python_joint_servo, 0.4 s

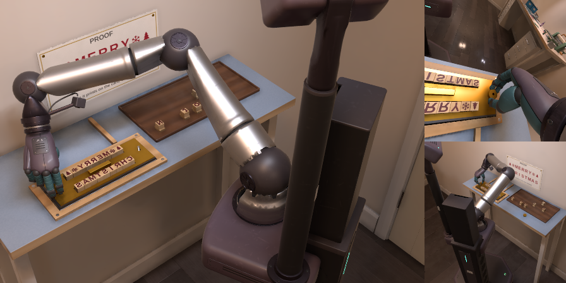R joints 25 63 73 73 -22 83 -93, 517 177 38, 0 0 -100, -65 76 0, 18, tips 14 29 124, 24 61 125, 6 61 125, -10 43 56, -22 42 51. Torso joints 566. Base. Camera -205 874 1013, 31 -68 -66, -90 -43 2
arm.servo_j([0.437, 1.099, 1.269, 1.282, -0.383, 1.454, -1.621])
arm.gripper.move(0.018)
arm.move_thumb(0.014, 0.029, 0.124)
arm.move_index(0.024, 0.061, 0.125)
arm.move_middle(0.006, 0.061, 0.125)
arm.move_ring(-0.010, 0.043, 0.056)
arm.move_little(-0.022, 0.042, 0.051)
torso.move(0.566)
base.move(0.000, 0.000, 0.000)

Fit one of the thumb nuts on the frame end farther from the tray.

arm.servo_j([0.563, 1.010, 1.253, 1.467, -0.329, 1.135, -1.323])
arm.gripper.move(0.003)
arm.move_thumb(0.017, 0.042, 0.121)
arm.move_index(0.023, 0.054, 0.123)
arm.move_middle(0.006, 0.056, 0.123)
